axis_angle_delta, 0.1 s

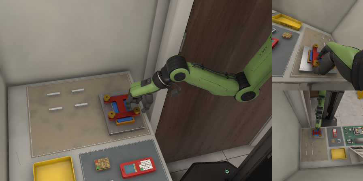R 511 -155 882, 4 11 -99, 99 -17 2, 20, tips 15 23 124, 15 72 125, 6 44 74, -10 40 66. Base. Camera 670 477 1706, -15 -65 -74, -99 10 11

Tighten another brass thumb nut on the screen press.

position: 0.0 0.1 0.0; rotation: -0.56 0.02 0.82 18.2; gripper: 2.0; thumb: 0.0 0.0 0.0; index: 0.0 -0.1 0.0; middle: 0.0 0.0 0.0; ring: 0.0 0.0 -0.1
base: 0.0 0.0 0.0
